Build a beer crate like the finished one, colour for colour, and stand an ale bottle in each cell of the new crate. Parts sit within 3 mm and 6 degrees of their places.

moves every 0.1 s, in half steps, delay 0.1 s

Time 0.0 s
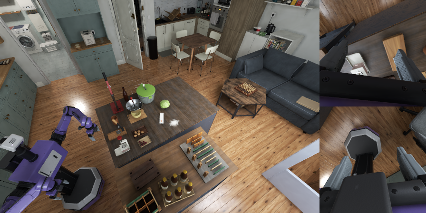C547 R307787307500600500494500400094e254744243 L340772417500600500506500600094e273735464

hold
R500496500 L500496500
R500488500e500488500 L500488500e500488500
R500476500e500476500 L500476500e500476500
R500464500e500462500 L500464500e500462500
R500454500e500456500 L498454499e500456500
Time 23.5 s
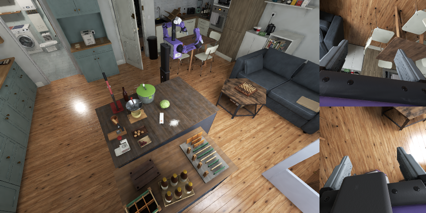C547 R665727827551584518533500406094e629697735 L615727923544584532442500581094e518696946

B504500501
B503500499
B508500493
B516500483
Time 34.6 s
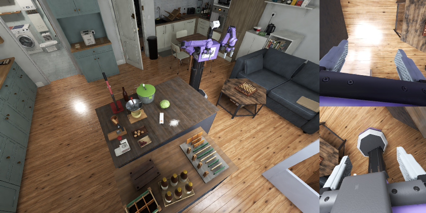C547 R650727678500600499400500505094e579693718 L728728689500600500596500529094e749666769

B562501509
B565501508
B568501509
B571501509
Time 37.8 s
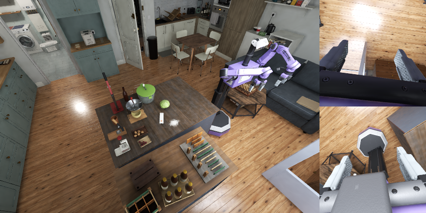C547 R732727511500600499400500492094e657693539 L808727533500600499591500542094e818666614

B554497434
B554497435
L494500501 B548497442
L495496511 B538498454
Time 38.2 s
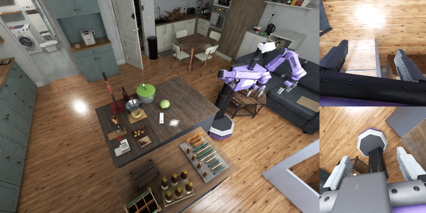C547 R719728492500600500401500510094e650693537 L798728499500600500597500525094e821666580

B525499471
R502496511500500500500 B510500489
R507496507 L506498509
hold
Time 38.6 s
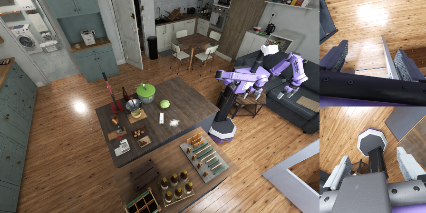C547 R710728484500600500402500520094e646693536 L788728484500600501599500515094e821666562

hold
hold
hold
hold
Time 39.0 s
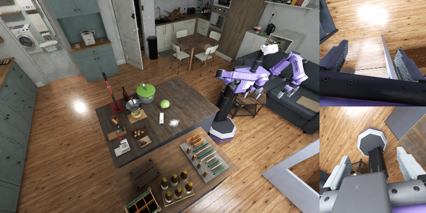C547 R711727486500600500402500519094e646693535 L789728486500600500599500516094e821666563

hold
hold
B502500500
B511500500
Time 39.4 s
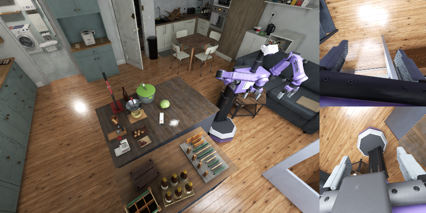C547 R711728486500600500402500520094e646693535 L789728485500600500599500516094e821666563

B526500500
B540500500
B548500500
B547500500
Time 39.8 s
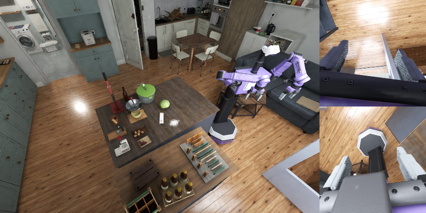C547 R712727478500600499402501520094e648693526 L790727478500600499599500515094e822666553

B537500500
B520500500
B508500499
B509500496
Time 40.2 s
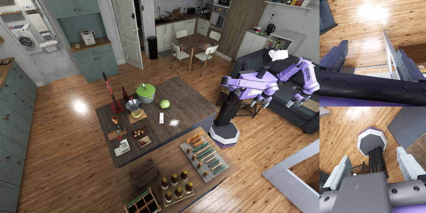C547 R715729457500600501402500520094e650693510 L794729457500600501599500516094e825666538

B520500491
B532500486
B542499482
B550499478
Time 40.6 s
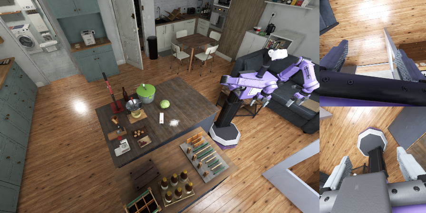C547 R713726457500600499402501522094e650693505 L791726455500600499599500513094e825666529

B558499476
B563499474
L497496508 B566498471
R498500499 B567498470
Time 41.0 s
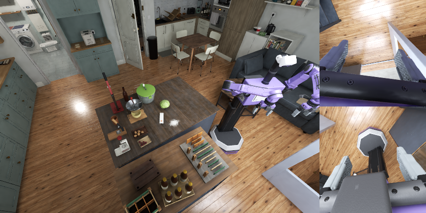C547 R708728434500600500404500528094e649693489 L786728426500600500600500506094e825666500

B568498471
B568498473
B565498474
B559499476
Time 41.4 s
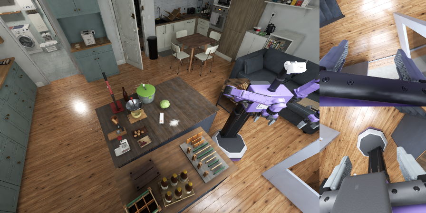C547 R700728410500600500407500537094e645693471 L777728395500600500600500497094e822666466

B552499478
B544499481
B535499485
R501498506 L501498506 B525499490
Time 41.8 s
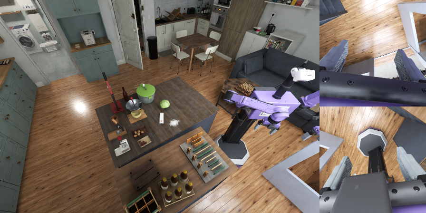C547 R692728391500600500410500543094e642693456 L768728371500600500600500491094e818666439

R503498507 B515500494
B507500499
B507500502
B515500504
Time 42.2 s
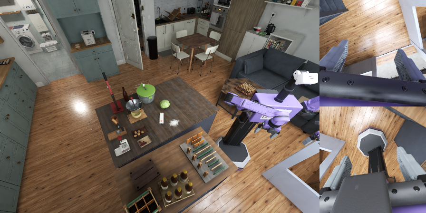C547 R689728385500600500411500545094e640693451 L765728364500600500599500489094e816666431

B525500506
B535500508
B544500511
B552500513
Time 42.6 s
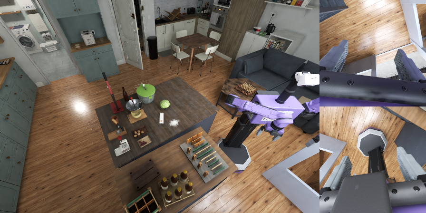C547 R690727376500600499410500544094e640693439 L765727356500600499600500490094e816666422

B558500514
B563501515
B566501516
B569501515
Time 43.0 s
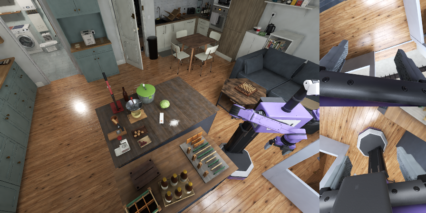C547 R691727349500600500408500540094e639693411 L768727332500600500600500494094e815666400

B571501515
B571501516
B568501515
B565501514
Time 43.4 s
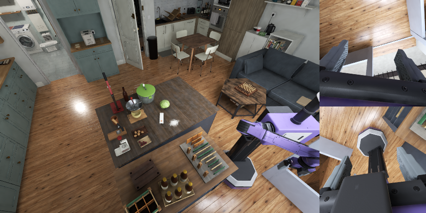C547 R694728315500600500407500536094e639693375 L772728302500600500600500499094e816666373

B561501514
B556501512
B549500510
B542500508
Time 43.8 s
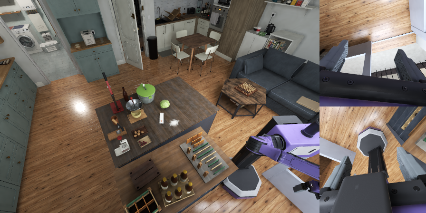C547 R699728286500600500405500532094e641693344 L777728276500600500600500503094e818666349

B533500508
B524500507
B514500504
B506500500
